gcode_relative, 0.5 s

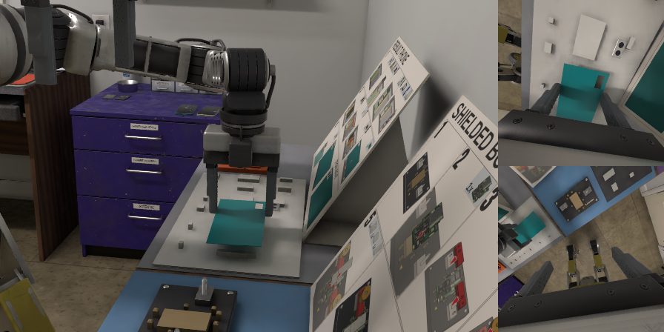R 384 -42 285, 0 0 -100, 0 -100 0, 110. L 439 217 38, 1 0 -100, 92 38 1, 75. Base. Camera 811 -517 394, -42 85 -33, 89 45 3

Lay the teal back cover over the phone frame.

T2 G91 G1 X-45.2 Y100.4 Z6.9 A-0.1 B0.3 C-0.5 S64.8
